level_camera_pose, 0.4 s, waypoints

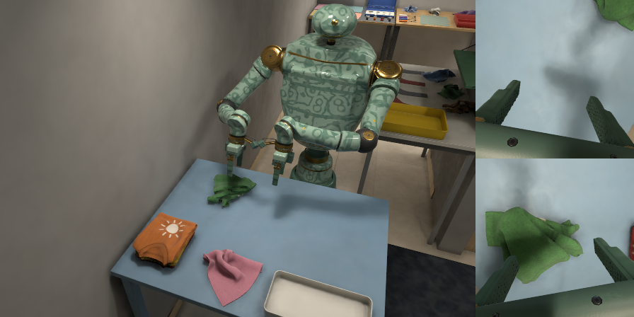R -27 916 1152, -10 97 -21, -34 -23 -91, 101. L 147 898 1074, -11 98 -17, 33 20 92, 90. Base. Camera 1072, -1 60 80, 100 2 0
R493729538490597479466477409101 L537725518489598483533520592090 B500500500

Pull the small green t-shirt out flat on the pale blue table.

R483734544497599487464487408105
